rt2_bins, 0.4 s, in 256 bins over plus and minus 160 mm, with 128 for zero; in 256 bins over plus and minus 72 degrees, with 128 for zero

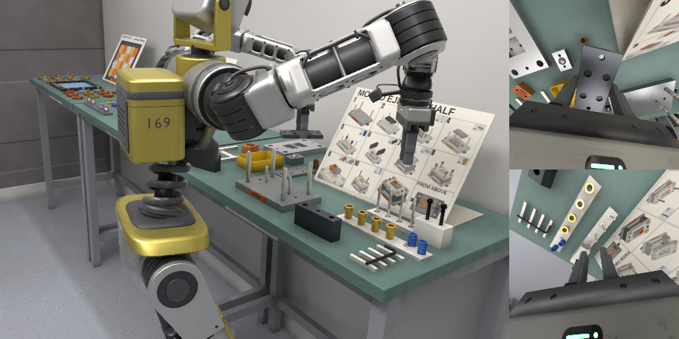R 475 -155 172, 0 0 -100, 44 90 0, 23. L 434 267 129, 1 0 -100, -31 -95 0, 58. Base. Camera -265 -1011 488, 38 87 -32, 92 -38 4

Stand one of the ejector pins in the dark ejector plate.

0 138 106 81 128 128 119 202 77 74 141 128 128 82 148 128 128 128
